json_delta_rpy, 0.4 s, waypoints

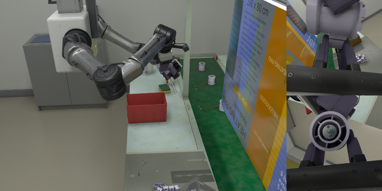R 428 -261 1212, -4 42 -91, 27 -87 -42, 41. L 465 -254 1163, -22 -96 16, -76 7 -65, 21. Base. Camera 327 -1498 1712, 1 88 -47, 100 -3 -4

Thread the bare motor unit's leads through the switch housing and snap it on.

{"right": {"position": {"x": -0.2, "y": 0.0, "z": -0.1}, "grip": 0.33}, "left": {"position": {"x": -2.3, "y": 1.4, "z": 2.3}, "rotation": {"roll": 1.8, "pitch": -0.6, "yaw": 1.6}, "grip": 0.00}, "base": {"forward": -0.1, "left": 0.1, "turn_left": 0.0}}
